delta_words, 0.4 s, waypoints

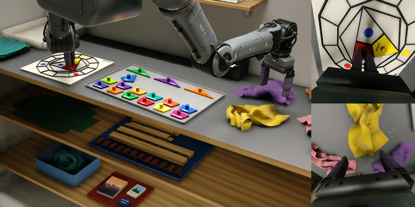R 434 644 1375, 0 100 0, -54 0 84, 94. L -371 733 1787, 0 100 0, 48 0 88, 13. Base. Camera 768, 1 46 89, 100 -2 0

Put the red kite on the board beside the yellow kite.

R right 0 L down 1 tipaway 0 open 34 B500500500
